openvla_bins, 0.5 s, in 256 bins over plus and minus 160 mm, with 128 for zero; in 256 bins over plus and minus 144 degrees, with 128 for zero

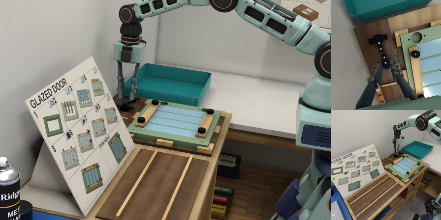R -135 -58 1895, -9 93 35, 97 16 -17, 26. Base. Camera 1534, 9 -93 -35

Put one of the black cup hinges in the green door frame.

127 140 133 128 128 129 48 128 128 128
